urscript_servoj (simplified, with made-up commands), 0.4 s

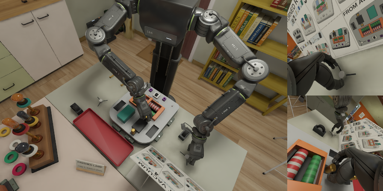R joints 77 10 -108 86 58 -37 33, 484 114 90, -1 -1 -100, 51 86 -2, 32, tips 13 17 104, 20 62 105, 6 62 105, -8 34 55, -18 33 50. L joints 74 61 -111 85 37 -37 80, 554 400 44, 0 0 -100, -95 -32 0, 40, tips 13 -13 104, 20 -65 105, 5 -66 105, -8 -34 55, -18 -32 50. Torso joints 812. Base. Camera 833 251 813, -52 -24 -82, -47 88 4
right: servoj([1.3516, 0.1754, -1.8798, 1.4974, 1.0147, -0.6447, 0.5767])
right: rq_move(153)
right: set_thumb([0.013, 0.017, 0.104])
right: set_index([0.020, 0.062, 0.105])
right: set_middle([0.006, 0.062, 0.105])
right: set_ring([-0.008, 0.034, 0.055])
right: set_little([-0.018, 0.033, 0.050])
left: servoj([1.2875, 1.0616, -1.9323, 1.4886, 0.6452, -0.6466, 1.3993])
left: rq_move(128)
left: set_thumb([0.013, -0.013, 0.104])
left: set_index([0.020, -0.065, 0.105])
left: set_middle([0.005, -0.066, 0.105])
left: set_ring([-0.008, -0.034, 0.055])
left: set_little([-0.018, -0.032, 0.050])
set_torso([0.812])
set_base([0.000, 0.000, 0.0000])

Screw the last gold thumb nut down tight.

right: servoj([1.2813, 0.1284, -1.7342, 1.2064, 1.8380, -0.7742, -0.8151])
right: set_ring([-0.009, 0.034, 0.055])
right: set_little([-0.017, 0.033, 0.049])
left: servoj([1.2876, 1.0625, -1.9323, 1.4894, 0.6449, -0.6466, 1.3995])
left: set_ring([-0.008, -0.034, 0.056])
left: set_little([-0.017, -0.033, 0.049])
set_base([0.000, 0.000, 0.0001])
